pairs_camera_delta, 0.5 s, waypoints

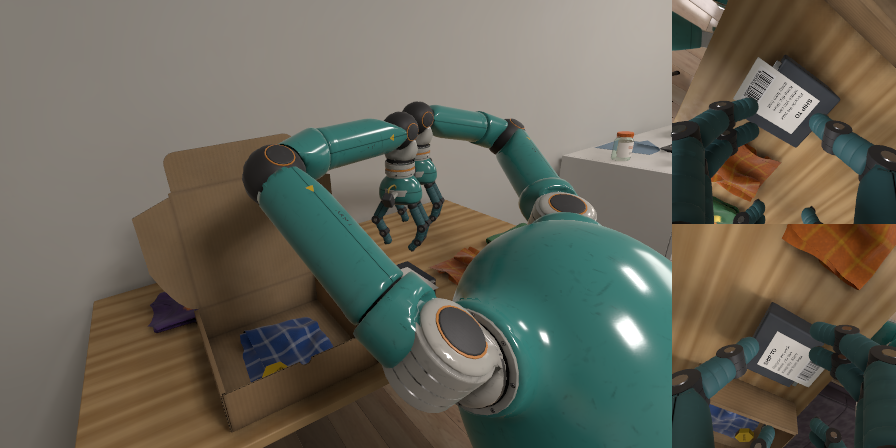R 197 -17 930, 8 92 39, 87 12 -47, 42, tips 0 -30 145, 12 29 146, -12 29 146. L 141 34 832, 8 92 39, -86 -13 48, 42, tips 0 30 145, 12 -29 147, -12 -29 146. Base. Camera 1362, -9 -92 -39

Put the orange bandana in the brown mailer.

R: position x=+0 y=+1 z=+0 grip=-1 thumb thumb_x=+0 thumb_y=+0 thumb_z=+0 index index_x=+0 index_y=-1 index_z=+0 middle middle_x=+0 middle_y=+0 middle_z=+0 | L: position x=+0 y=+0 z=+0 grip=+1 thumb thumb_x=+0 thumb_y=+0 thumb_z=+0 index index_x=+0 index_y=+0 index_z=+0 middle middle_x=+0 middle_y=+0 middle_z=+0 | base forward=+0 left=+0 turn_left=-16.0
